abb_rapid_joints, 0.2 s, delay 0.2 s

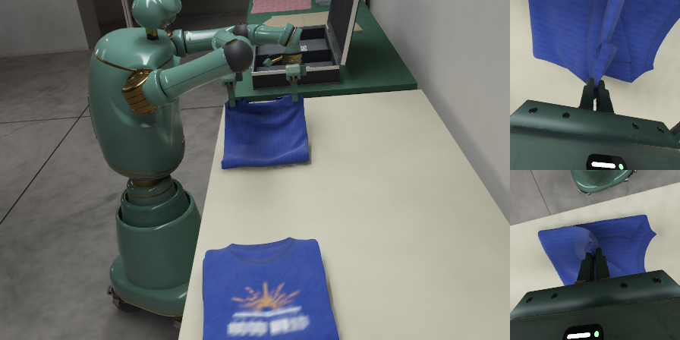R joints 122 10 -95 117 143 -108 142, 357 -19 145, 0 -16 -99, 4 99 -16, 5. L joints 105 6 -80 69 127 -110 -84, 575 -32 147, 1 -18 -98, 4 98 -18, 6. Torso joints 217. Base. Camera 456 -1730 864, -2 86 -50, 100 -3 -9
T_ROB_R: MoveAbsJ [122.5,10.2,-95.4,117.2,142.6,-108.1,141.6], vmax, fine, tool0;
T_ROB_R: g_MoveTo 5.5;
T_ROB_L: MoveAbsJ [104.6,5.7,-79.9,68.7,127.1,-110.1,-83.6], vmax, fine, tool0;
T_ROB_L: g_MoveTo 6.5;
Set_torso [217.3];
Set_base [0.0,0.0,0.0];

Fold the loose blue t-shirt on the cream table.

T_ROB_R: MoveAbsJ [119.3,-0.2,-99.8,108.4,141.7,-110.1,143.4], vmax, fine, tool0;
T_ROB_R: g_MoveTo 0.0;
T_ROB_L: MoveAbsJ [96.7,14.8,-76.1,76.9,121.2,-102.9,-89.4], vmax, fine, tool0;
T_ROB_L: g_MoveTo 5.4;
Set_base [0.0,0.2,0.0];
